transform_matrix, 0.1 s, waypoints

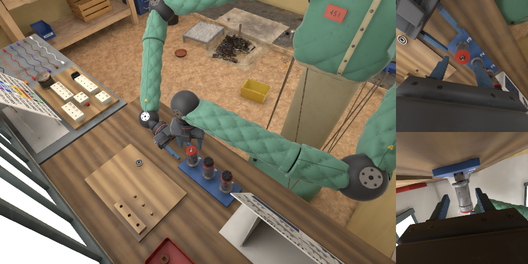R 671 -309 70, 7 96 -26, -100 7 0, 61. L 677 -261 163, 0 0 -100, -47 88 0, 60. Base. Camera 1029 100 888, -45 -41 -79, -62 78 -5
right matrix: -0.017 -0.998 0.069 0.671 -0.257 0.071 0.964 -0.309 -0.966 -0.001 -0.258 0.070; gripper: 0.061
left matrix: -0.885 -0.466 -0.001 0.677 -0.466 0.885 -0.001 -0.261 0.001 0.000 -1.000 0.163; gripper: 0.060
base: 0.000 0.000 0.000

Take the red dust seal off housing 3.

right matrix: -0.022 -0.997 0.068 0.671 -0.260 0.071 0.963 -0.309 -0.965 0.004 -0.261 0.070
